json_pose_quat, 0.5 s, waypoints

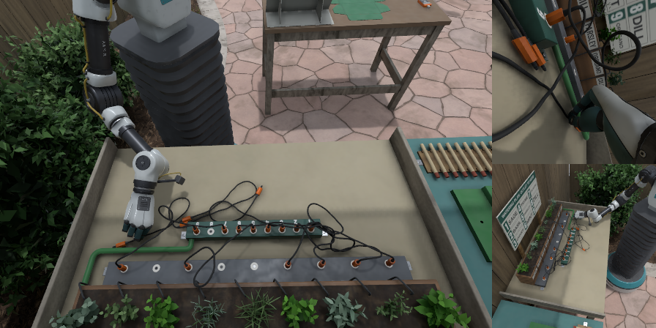R 382 -557 13, -8 -61 -79, 83 -48 29, 0, tips 11 43 125, 17 53 126, 6 44 72, -10 40 64, -22 39 58. Base. Camera 818 -522 758, -39 41 -83, 77 64 -4
{"arm": {"position": [0.382, -0.557, 0.013], "rotation": [0.269, 0.839, 0.434, -0.187], "gripper": 0.000, "thumb": [0.011, 0.043, 0.125], "index": [0.017, 0.053, 0.126], "middle": [0.006, 0.044, 0.072], "ring": [-0.010, 0.040, 0.064], "little": [-0.022, 0.039, 0.058]}, "base": [0.000, 0.000, 0.000]}

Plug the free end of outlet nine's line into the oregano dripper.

{"arm": {"position": [0.363, -0.538, 0.016], "rotation": [0.269, 0.840, 0.434, -0.187], "thumb": [0.015, 0.052, 0.122], "index": [0.018, 0.042, 0.123], "middle": [0.006, 0.044, 0.067], "ring": [-0.010, 0.040, 0.059], "little": [-0.021, 0.040, 0.054]}}
